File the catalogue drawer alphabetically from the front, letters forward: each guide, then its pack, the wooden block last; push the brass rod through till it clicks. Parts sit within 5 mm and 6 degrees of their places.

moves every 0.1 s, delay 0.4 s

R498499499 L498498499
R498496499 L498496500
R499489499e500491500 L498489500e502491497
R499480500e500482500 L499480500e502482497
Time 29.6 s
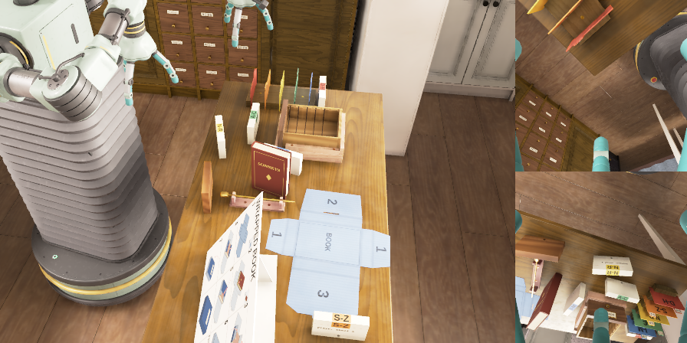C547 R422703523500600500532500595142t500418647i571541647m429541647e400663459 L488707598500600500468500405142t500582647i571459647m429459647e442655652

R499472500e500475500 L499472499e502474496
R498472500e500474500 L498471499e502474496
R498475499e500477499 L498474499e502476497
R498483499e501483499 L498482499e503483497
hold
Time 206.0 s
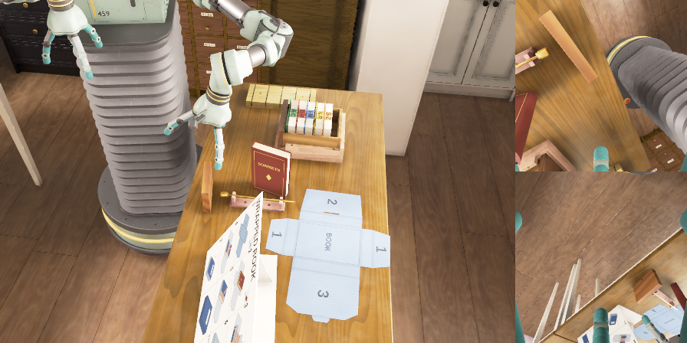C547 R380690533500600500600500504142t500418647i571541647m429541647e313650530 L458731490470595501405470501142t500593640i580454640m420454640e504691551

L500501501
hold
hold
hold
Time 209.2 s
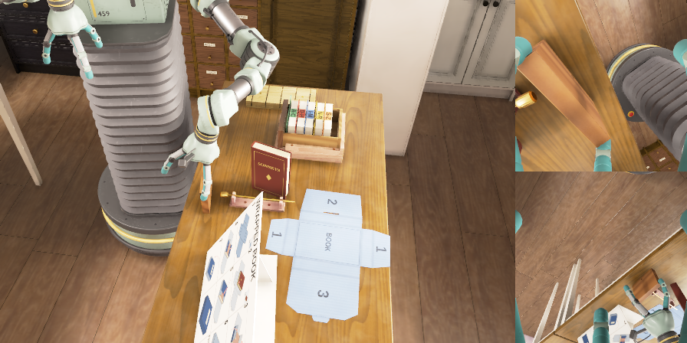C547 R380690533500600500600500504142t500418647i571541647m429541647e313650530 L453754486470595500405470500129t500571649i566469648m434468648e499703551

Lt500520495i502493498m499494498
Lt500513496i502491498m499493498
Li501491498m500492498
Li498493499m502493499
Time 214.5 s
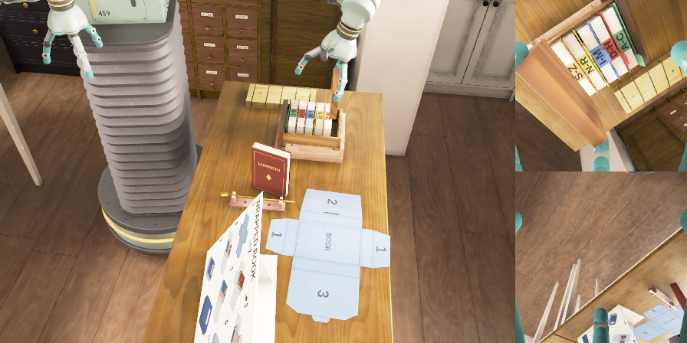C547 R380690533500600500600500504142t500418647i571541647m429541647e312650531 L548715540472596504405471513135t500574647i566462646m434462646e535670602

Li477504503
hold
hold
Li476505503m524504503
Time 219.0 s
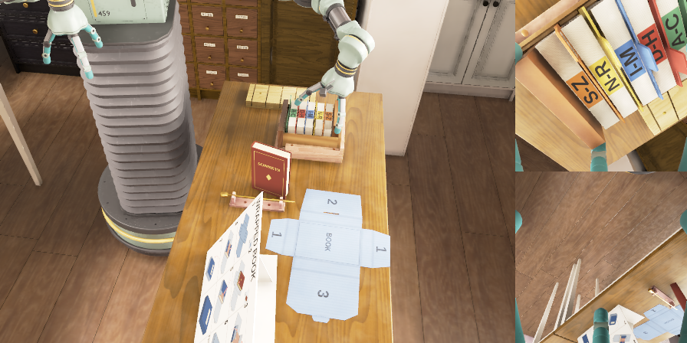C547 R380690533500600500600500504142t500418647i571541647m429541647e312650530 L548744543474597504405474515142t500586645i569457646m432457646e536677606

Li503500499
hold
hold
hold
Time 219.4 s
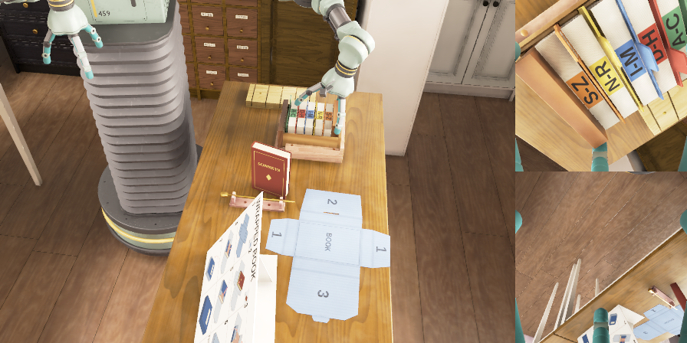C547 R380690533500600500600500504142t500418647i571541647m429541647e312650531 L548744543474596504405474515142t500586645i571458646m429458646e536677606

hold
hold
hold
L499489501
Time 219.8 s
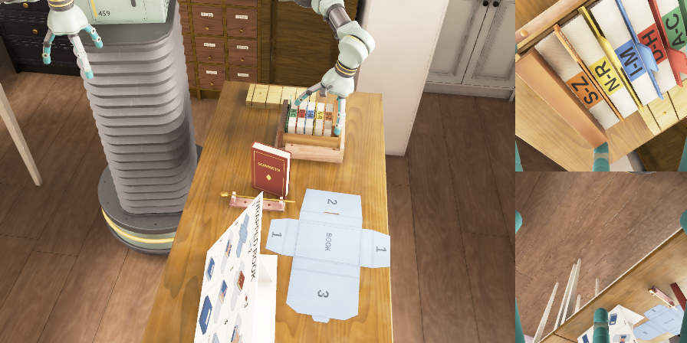C547 R380690533500600500600500504142t500418647i571541647m429541647e312650531 L548744543474596504405474515142t500586645i573458645m426457645e536677606

L498479501t500493502i496502502m505503502
L495465498501502499500t500485502i489506502m512507502
L489455494502504497500t500487501m511506501
L476453483503506496500t500490500i490506500m510506500
L462458472503507494500t500494499i491505499m509505499
L450473463503509493500t500495500i491505500m510505500
L444486459503510493500t500496500i491506500m510506500
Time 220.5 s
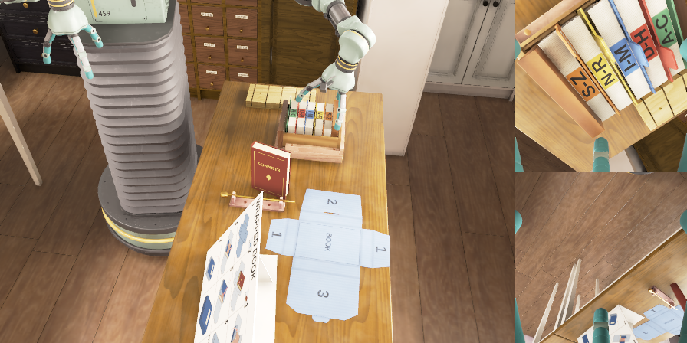C547 R380690533500600500600500504142t500418647i571541647m429541647e312650531 L548736543475597505405474516135t500575647i566462647m434462647e536675605

L441495457504511493500t500494500i490506500m511506500
L441498457503511492500t500493500i490506500m510506500
L441498457503511491500t500492500i490506500m510506500
L441498457502511491500t500492500i490506500m510506500
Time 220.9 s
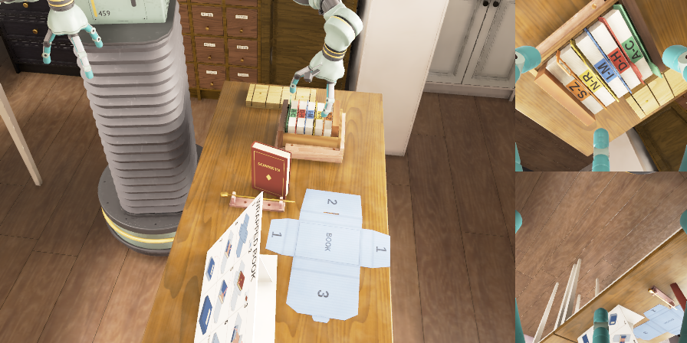C547 R380690533500600500600500504142t500418647i571541647m429541647e312650531 L535724532483598510405481524112t500566647i555468647m446469647e533673594

L441498457502512491500t500491500i490506500m510506500
L440499457502512491500t500491500i489506500m510506500
L441499457502511491500t500492500i489506500m510506500
L441500457501511491500t500489500i495503500m505503500
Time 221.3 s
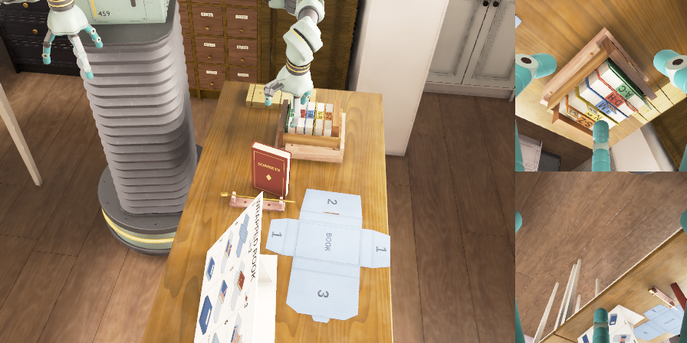C547 R380690532500600500600500504142t500418647i571541647m429541647e312650530 L514723516495599516408489536087t500557647i543475647m459476647e525671574

L442506458500510492500t500488500i496503500m504502500
L445516461500510493500t500488500
L456533469500508493500t500497499i493504498m506503498
L468550479500507494500t500491497i485508495m514508495
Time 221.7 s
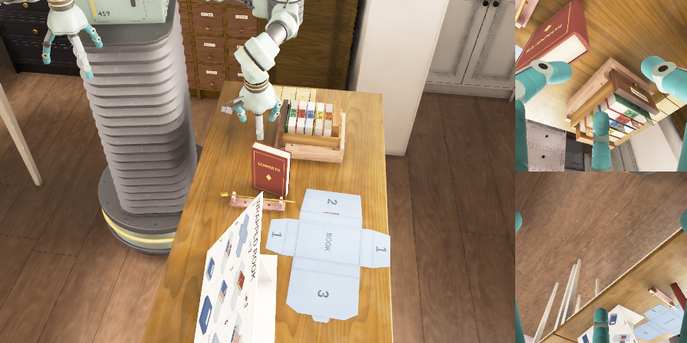C547 R380690533500600500600500504142t500418647i571541647m429541647e312650530 L494723500508598519413498549061t500546647i530483647m470483647e509669554

L483562489t500497499i497501499m502502499
L493565497499503498500t500492499i495503499m505503499
L499557501t500501502i508495503m492495503
L499545502i507496502m493496502
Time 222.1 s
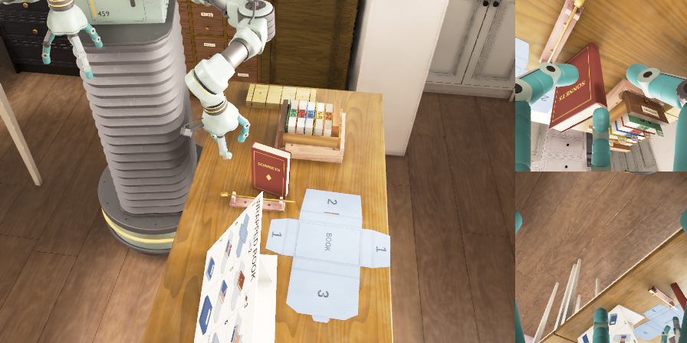C547 R379690533500600500600500504142t500418647i571541647m429541647e313650530 L476731487519596518419505559046t500535646i525486646m475485646e491673540

L500526501t500503501
hold
hold
L499498502
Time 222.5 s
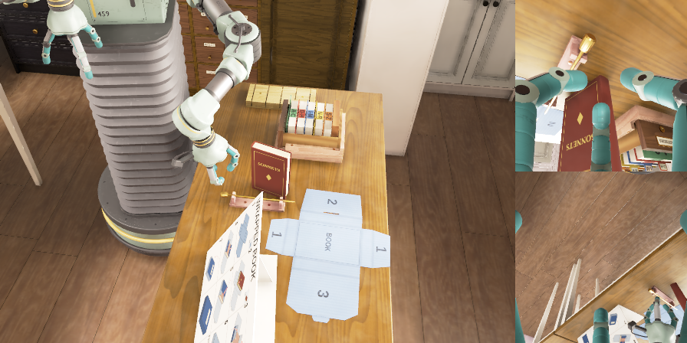C547 R380690533500600500600500504142t500418647i571541647m429541647e313650530 L473754485523596518422507562039t500530646i523487646m477487646e487686539

hold
hold
L501506501
L501513500
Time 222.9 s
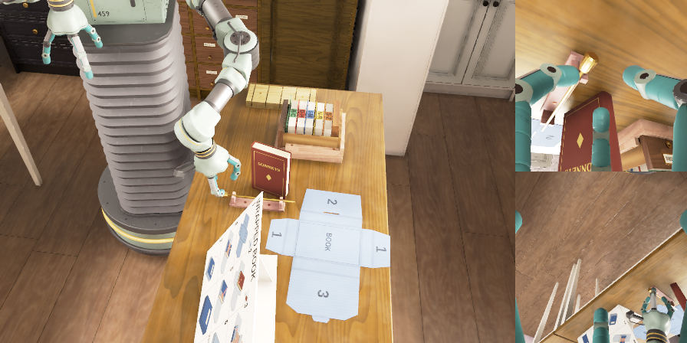C547 R380690533500600500600500504142t500418647i571541647m429541647e313650530 L473758485523596517422508562047t500531647i527484647m473484646e487688539

L501518500500499501500
L500517501
L500514501499500500500
L499511502
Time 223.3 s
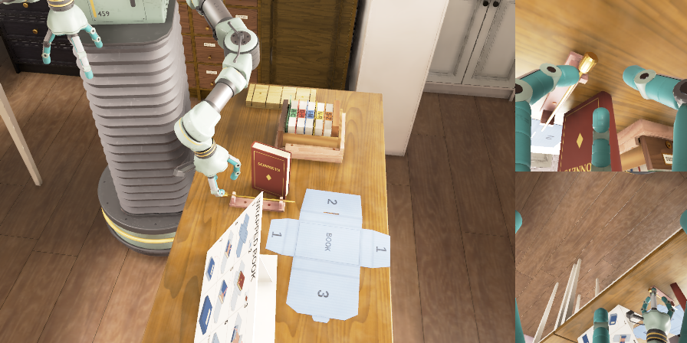C547 R380690533500600500600500504142t500418647i571541647m429541647e313650530 L473760485523596517422508562047t500531647i527484647m473484646e486689539

L499506502
hold
hold
Lt500496500i496502500m503502500
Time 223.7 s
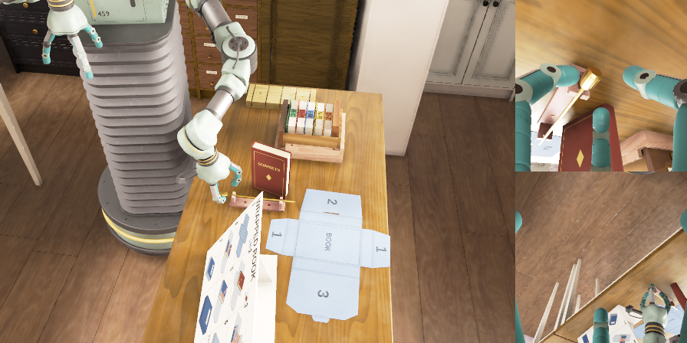C547 R380690532500600500600500504142t500418647i571541647m429541647e313650530 L474766484522596517421507561047t500531647i527484647m473484646e485693539

Lt500495500m504502500
Lt500495500i496502500
Lt500495500i496503500m504502500
Lt500495500i496503500m504502500
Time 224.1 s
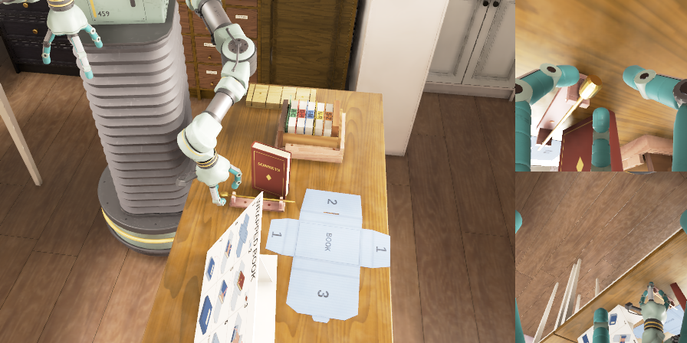C547 R380690533500600500600500504142t500418647i571541647m429541647e313650530 L473768485522596516421508561045t500530646i527485647m473485646e485693539

Lt500495500i496503500m504502500
Lt500495500i500500499m504502500
Lt500495500i500500499m504502500
Lt500495500m504502500
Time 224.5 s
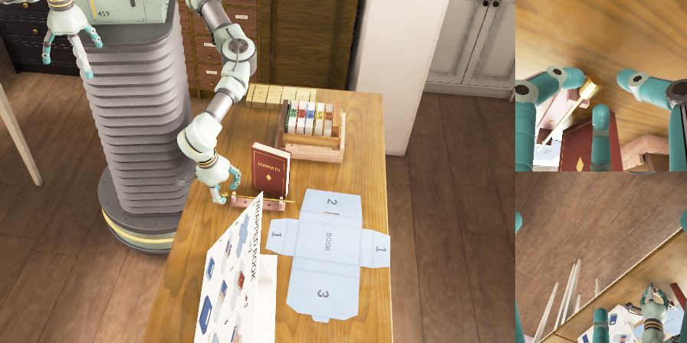C547 R380690533500600500600500504142t500418647i571541647m429541647e313650530 L474768485522596516421508561034t500524646i522487647m478487646e485693539

Lt500495500m504502500
Lt500495500m504503500
Lt500495500m504503500
Lt500495500m504503500
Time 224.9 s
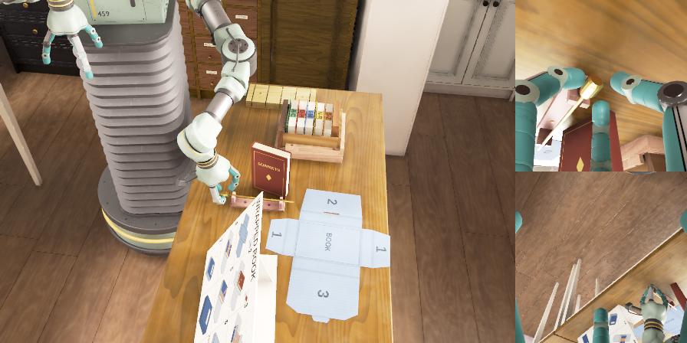C547 R380690533500600500600500504142t500418647i571541647m429541647e313650530 L473768485522596516421508561026t500517647i522487646m483490646e485693539

Lt500495500m504502500
Lt500495500m504502500
Lt500501500m504502500
Lm504503500
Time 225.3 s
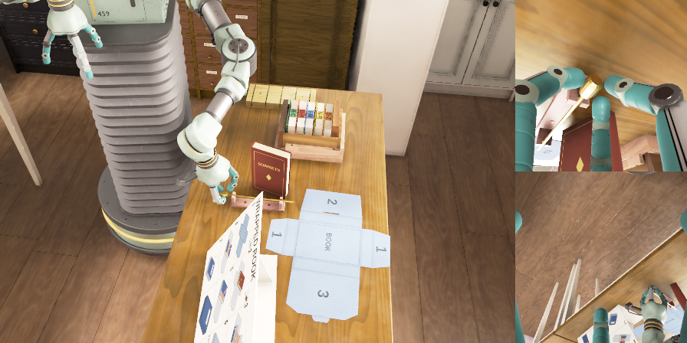C547 R380690533500600500600500504142t500418647i571541647m429541647e313650530 L474768485522596516421508561018t500511647i522487646m487493647e485693539

Lm504503500
Lm505503500
Lt500495497i494503498m506503496
Lt500486492i483509492m516508488
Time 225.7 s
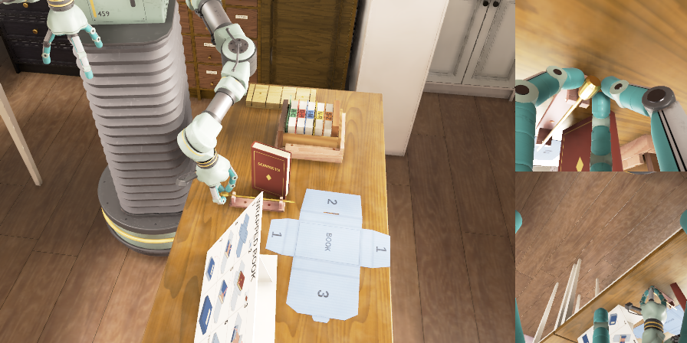C547 R380690533500600500600500504142t500418647i571541647m429541647e313650530 L474768485522596516421508561015t500510647i523487646m491495647e485693539

Lt500479487i473515485m524513479
Lt500479487i472516483m525514478
hold
hold
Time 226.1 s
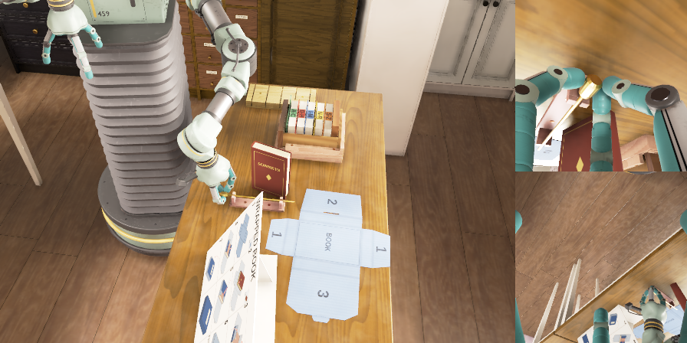C547 R380690533500600500600500504142t500418647i571541647m429541647e313650530 L474768485522596516421508561010t500508645i521488646m495497646e485693539

L500489501e497500498
L500479501
L500464501
L499452502
L499441502
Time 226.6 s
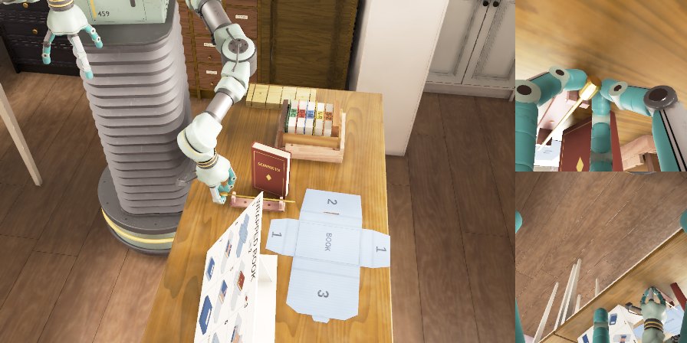C547 R380690533500600500600500504142t500418647i571541647m429541647e313650530 L474767485522596517421508561008t500507645i521489646m495497645e485693539

L499436502
L499434505
L498435511
L496443525e516468510
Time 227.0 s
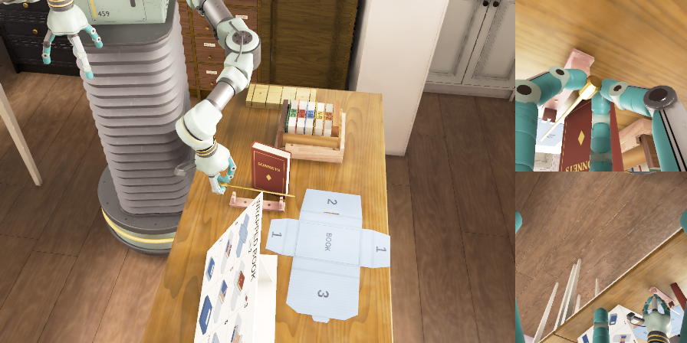C547 R380690533500600500600500504142t500418647i571541647m429541647e312650530 L474752484522596516421508561008t500506645i521489646m495497645e489685540

L493453539e523473516
L491470553e529482521
L490483561e530490523
L490494565
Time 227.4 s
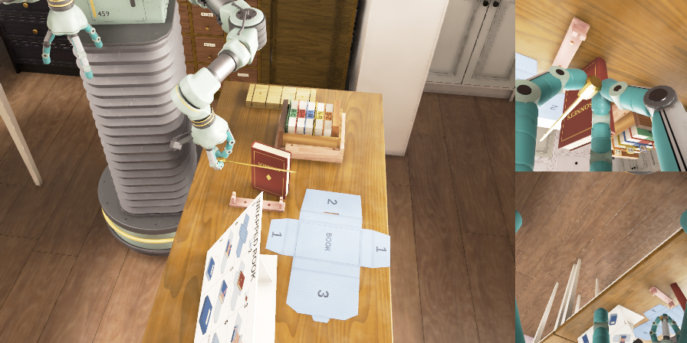C547 R380690532500600500600500504142t500418647i571541647m429541647e312650530 L473730488522596516421508561008t500506645i521489646m496497645e493670541

L489497566
L489499566
L488499566
L488499567
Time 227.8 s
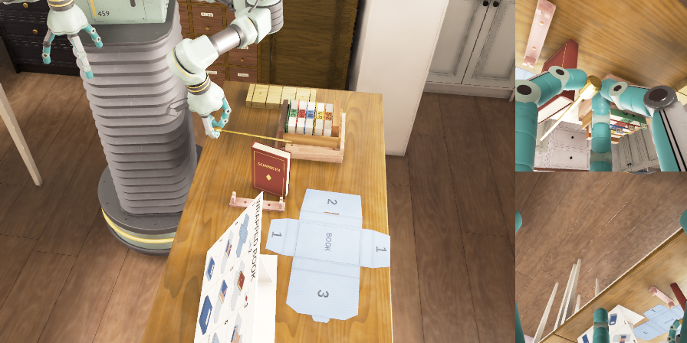C547 R380690533500600500600500504142t500418647i571541647m429541647e312650530 L470722508522596516422508562008t500506645i521489646m496497645e505665550

L488500566
L489506565e511517512
L489514562501500499500e508524507
L491530552
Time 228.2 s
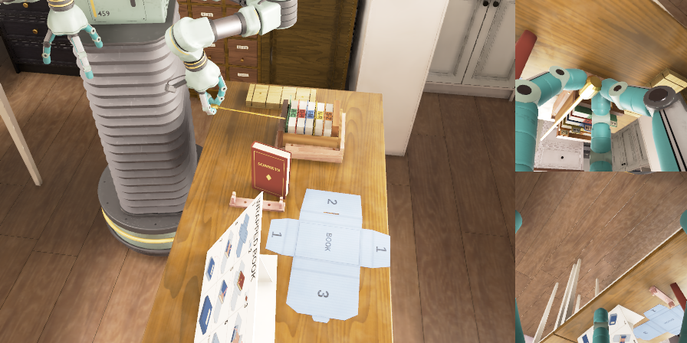C547 R380690533500600500600500504142t500418647i571541647m429541647e312650530 L466722531522596516422508562008t500506645i521489646m496497645e513667558

L493543539
L495555523
L496560512
L498560505
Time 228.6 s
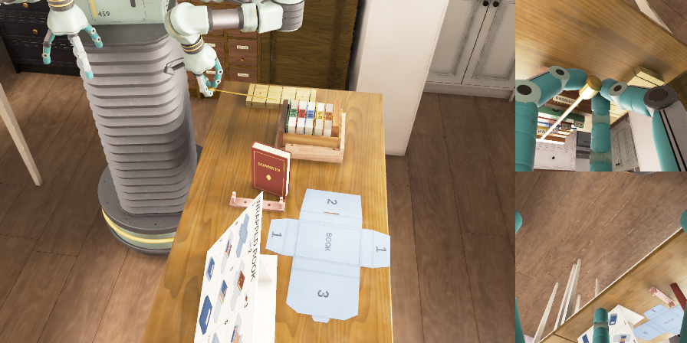C547 R380690533500600500600500504142t500418647i571541647m429541647e312650531 L463727552523596516422509562008t500506645i521489646m496497645e517674562

L499557502
L499546501e498530507
L499534501
L499519501
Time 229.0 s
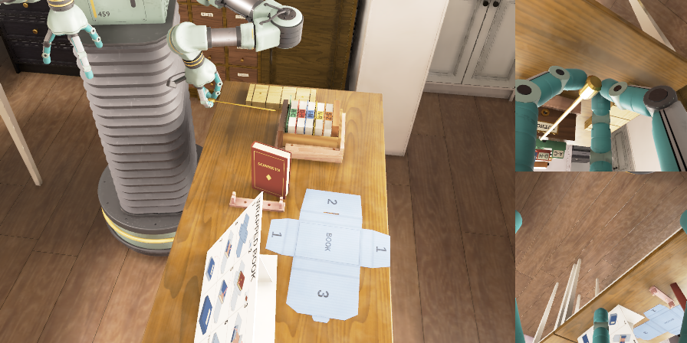C547 R380690533500600500600500504142t500418647i571541647m429541647e313650531 L462748558523596517422508562008t500506645i521489646m496497645e516688564

hold
hold
hold
hold
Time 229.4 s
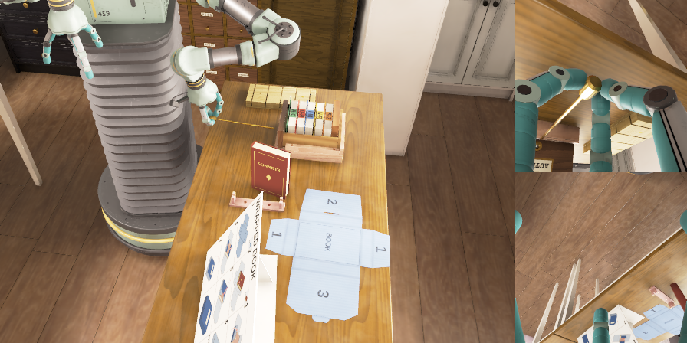C547 R380690533500600500600500504142t500418647i571541647m429541647e313650530 L462762559523596517422508562008t500506645i521489646m496497645e516697566

hold
L499499500499500498500
L499499500499500496500
L499499501499500495500
L499499501499500495500
L499500501499500495500e492495488
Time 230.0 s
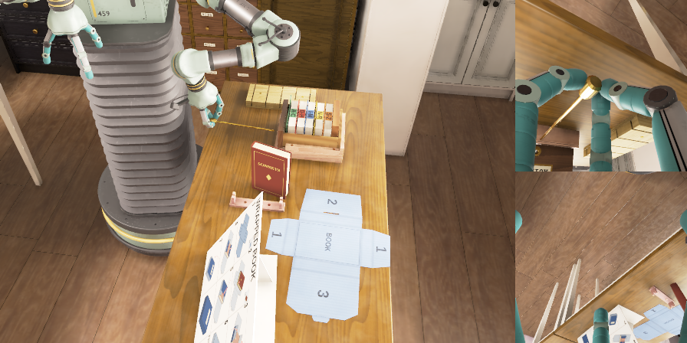C547 R380690533500600500600500504142t500418647i571541647m429541647e312650530 L462763558523596517422508562008t500506645i521489646m496497645e516697566

L499500501499500495500
hold
hold
hold
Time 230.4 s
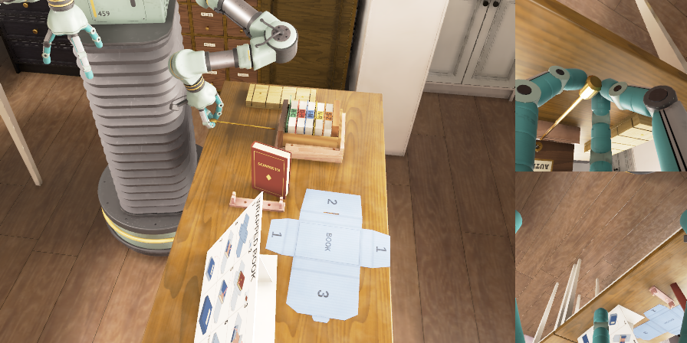C547 R380690533500600500600500504142t500418647i571541647m429541647e313650530 L462763558528595515422513562008t500506645i521489646m496497645e513697562

L503498501
L507498501
L509498500501500499500
L509498500
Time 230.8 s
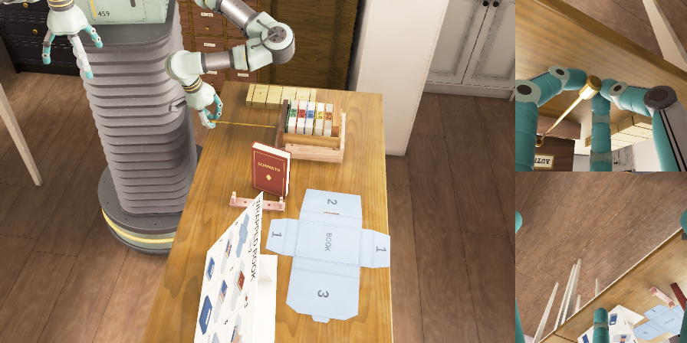C547 R380690533500600500600500504142t500418647i571541647m429541647e313650530 L462763558532594515423516561008t500506645i521489646m496497645e512696560

L508499499
L507499500
L508498500
L510498500
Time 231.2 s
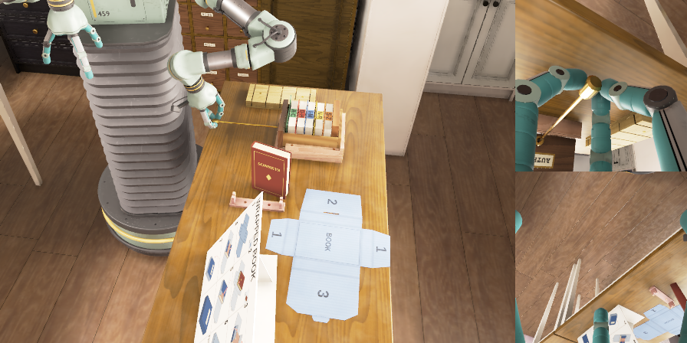C547 R380690533500600500600500504142t500418647i571541647m429541647e313650530 L465763558532594515423516561008t500506645i521489646m496497645e514695562

L514498499
L519498498
L523498497
L525498497
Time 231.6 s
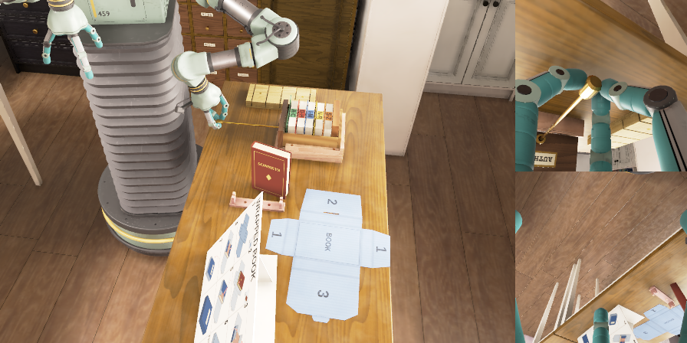C547 R380690533500600500600500504142t500418647i571541647m429541647e313650530 L468763558532593516423516562008t500506645i521489646m496497645e516693565

L526498497
L526498497499500500500
L526498497
L525498497
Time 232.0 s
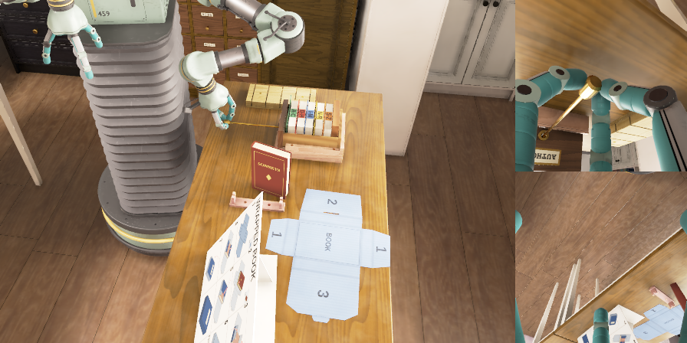C547 R380690533500600500600500504142t500418647i571541647m429541647e313650530 L475763557532593516423516562008t500506645i521489646m496497645e521691571

L525498497
L525498497
L525498497
L525498497
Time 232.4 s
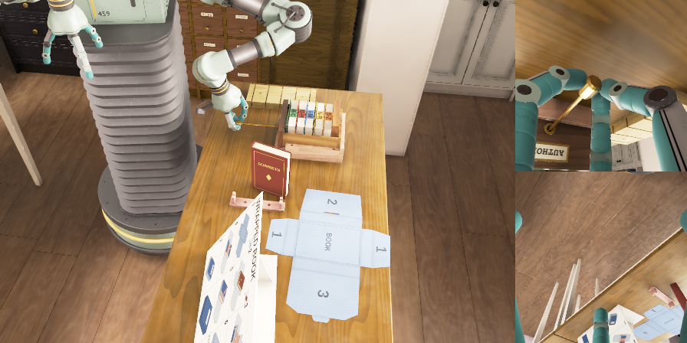C547 R380690533500600500600500504142t500418647i571541647m429541647e312650530 L485763555532594515423516561008t500506645i521489646m496497645e526687579

L522498497
L517498498
L510498499
hold
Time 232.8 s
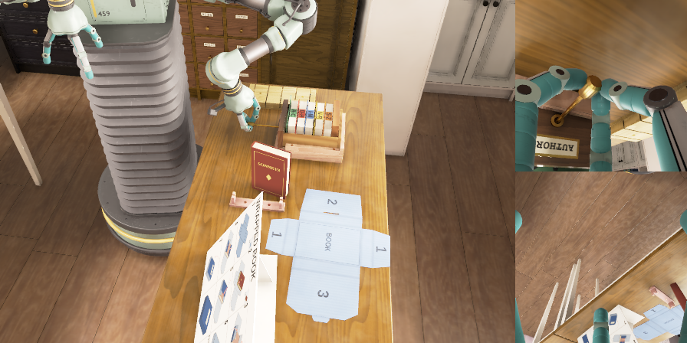C547 R380690533500600500600500504142t500418647i571541647m429541647e312650530 L494763554532594515423516561008t500506645i521489646m496497645e530685585

hold
hold
Li473514484m524514480
Lt500491493i480510489m514508487
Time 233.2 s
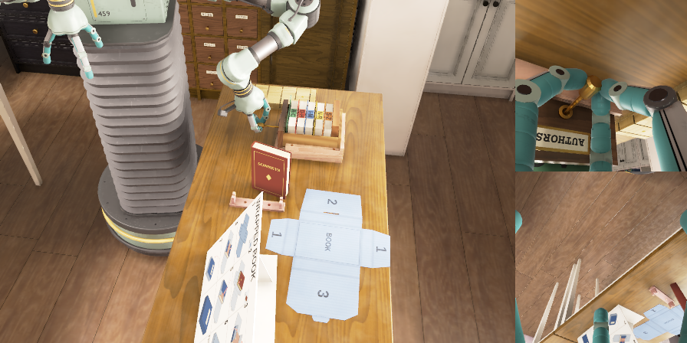C547 R380690533500600500600500504142t500418647i571541647m429541647e312650531 L500763553532594515423516561007t500506645i521489646m496497645e531684588

Lt500510500i494502497m494497498
Lt500519502i505496501m479488502
Lt500521502i507494501m478486503
Lt500518502i508494502m481488503
Lt500509501i504497501m492495501
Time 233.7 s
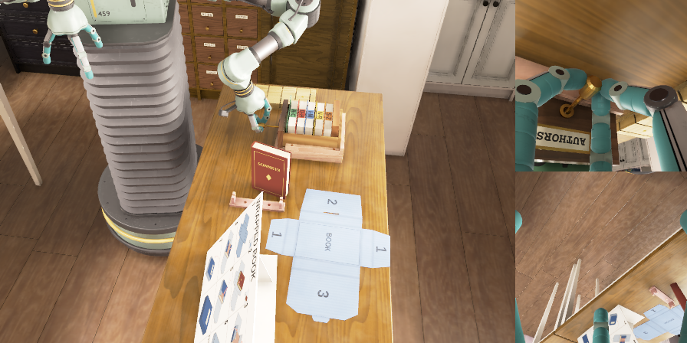C547 R380690533500600500600500504142t500418647i571541647m429541647e312650531 L500763553532594515423516561010t500509644i521489645m494497644e531684588

Lt500503500i501500500m498499500
L498499501
L494499502
L488499503
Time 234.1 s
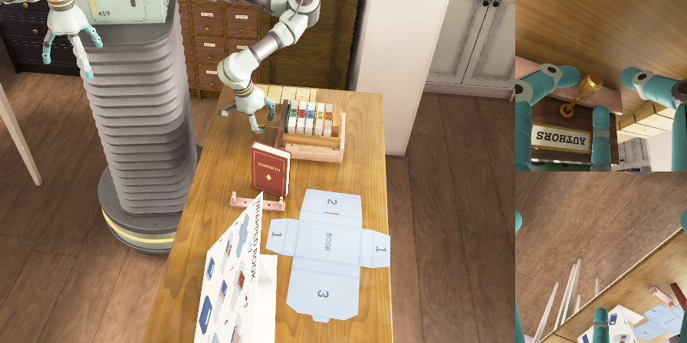C547 R380690533500600500600500504142t500418647i571541647m429541647e312650530 L500763553532594515423516561048t500532647i528484647m472484647e531684588

L484499503
L483499503500499500500t500497500i496502500m504502500
L486499501498495499500t500496500m505503500
L489498500497490498500t500496500i496502500
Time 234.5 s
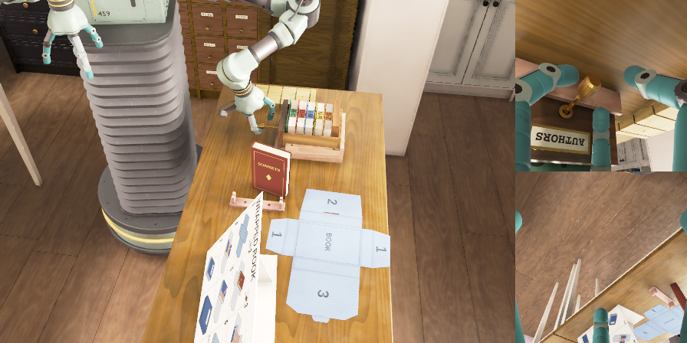C547 R380690533500600500600500504142t500418647i571541647m429541647e312650530 L499763553532594515423516561048t500532646i528484647m472484647e530684587

L492499499495487498500t500496500i496502500m505503500
L493499499495486498500t500496500i496502500m505503500
L495499499495486498500t500496500i496502500m505503500
L496499498495486497500t500496501i496502500m505503500
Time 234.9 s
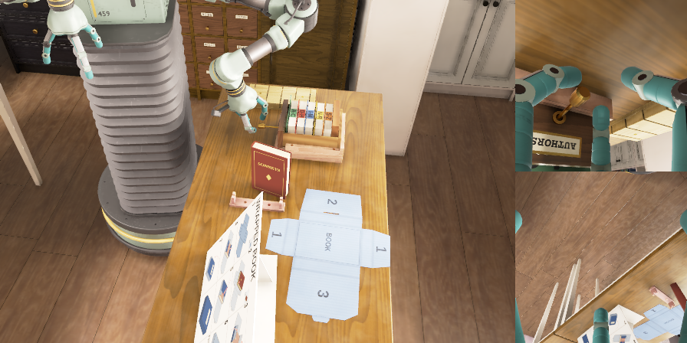C547 R380690533500600500600500504142t500418647i571541647m429541647e312650530 L494763553532593515420518557039t500528646i524486647m476486647e529686584

L497499498495486497500t500496501i496503500m505503500
L498499498495487497500t500495500i496503500m505503500
L498499497495487498500t500494500i496503500m505503500
L500499498495487498500t500494500i496502500m505503500
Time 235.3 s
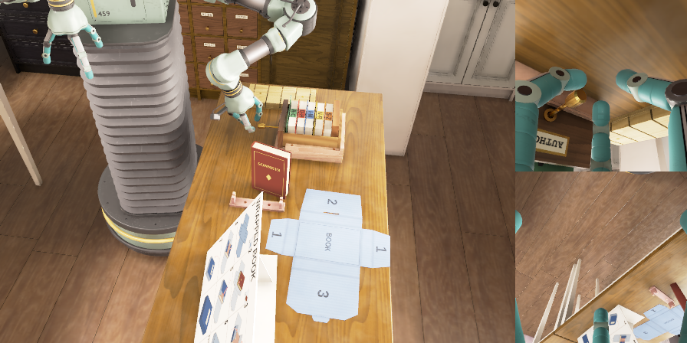C547 R380690533500600500600500504142t500418647i571541647m429541647e312650530 L492763553532594515412524541028t500523646i520488647m482490647e528687582

L503499498t500495500i495502500m505503500
L508499499498495499500t500494500i495502500m505503500
L511498499t500494500i495503500m505503500
L514498499t500494500i495503500m505503500
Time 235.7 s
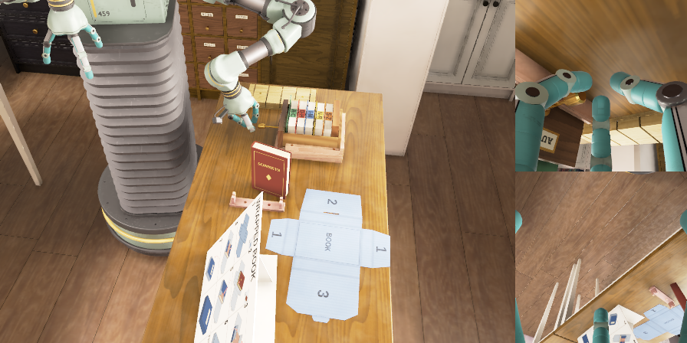C547 R380690533500600500600500504142t500418647i571541647m429541647e312650530 L492764551532594515407528524016t500516647i515492647m488493647e528688582

L516498498t500494500i495503500m504503500
L518498498t500495500i495503500m503502499
L519498498t500497499i498501499m504502498
L519498498t500494497i494504497m507504496
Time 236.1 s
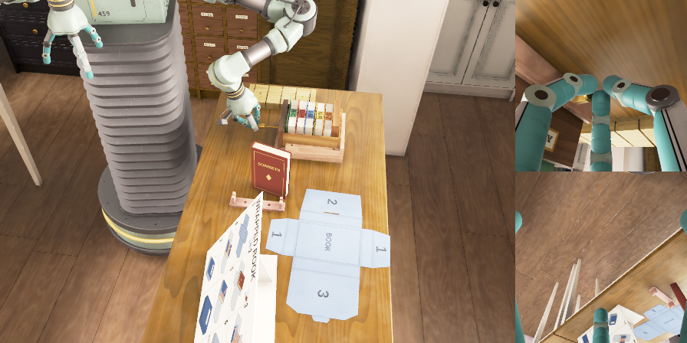C547 R380690533500600500600500504142t500418647i571541647m429541647e312650530 L495764551532594515406529519003t500509647i510494647m493496647e529688584

L517499498
L514499499i494504497
L511498499
L508498500
